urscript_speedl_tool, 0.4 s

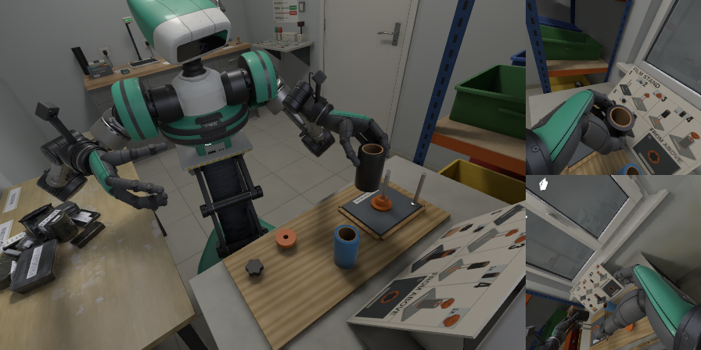R -227 247 383, 97 12 20, 17 24 -96, 96, tips 15 -12 123, 21 106 124, 4 106 125, -13 107 122, -28 104 102. L 198 334 471, 19 60 -78, -97 0 -25, 51, tips 15 -13 124, 21 -79 125, 4 -79 125, -12 -74 122, -28 -75 109. Camera 591, -8 60 80, 99 13 0

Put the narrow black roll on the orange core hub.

speedl(in_tool([0.000, 0.000, 0.000, 0.00, 0.00, 0.00]), a=5) # right
rq_move(0) # right
set_thumb([0.000, 0.000, 0.000]) # right
set_index([0.000, 0.000, 0.000]) # right
set_middle([0.000, 0.000, 0.000]) # right
set_ring([0.000, 0.000, 0.000]) # right
set_little([0.000, 0.000, 0.000]) # right
speedl(in_tool([-0.056, -0.184, -0.071, 0.15, -0.01, -0.10]), a=5) # left
rq_move(160) # left
set_thumb([0.000, 0.000, 0.000]) # left
set_index([0.000, 0.000, 0.000]) # left
set_middle([0.000, 0.000, 0.000]) # left
set_ring([0.000, 0.000, 0.000]) # left
set_little([0.000, 0.000, 0.000]) # left
